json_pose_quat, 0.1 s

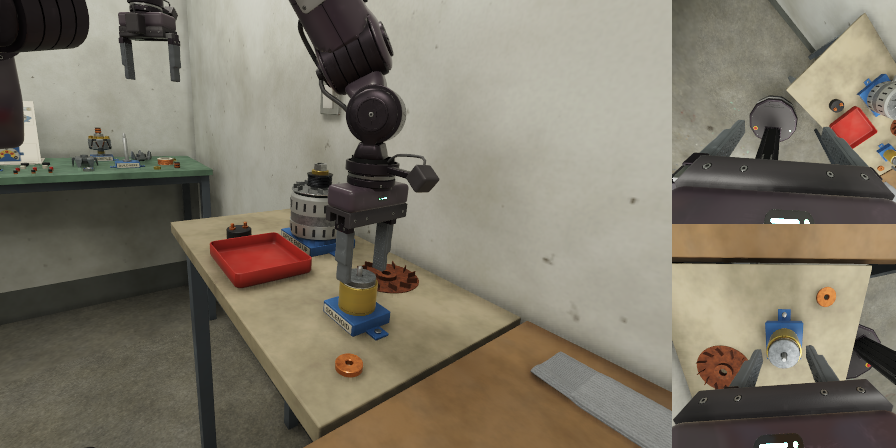R 173 -637 86, 0 0 -100, -82 57 0, 62. L 437 -80 352, 0 0 -100, 0 -100 0, 110. Base. Camera -276 -701 291, 93 22 -30, 25 -97 6
{"right": {"position": [0.173, -0.637, 0.086], "rotation": [0.000, 0.463, -0.887, -0.002], "gripper": 0.062}, "left": {"position": [0.437, -0.080, 0.352], "rotation": [0.002, -1.000, 0.000, 0.001], "gripper": 0.110}, "base": [0.000, 0.000, 0.000]}

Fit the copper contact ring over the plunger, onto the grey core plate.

{"right": {"position": [0.146, -0.652, 0.099]}, "left": {"rotation": [0.001, -1.000, 0.000, 0.001]}}
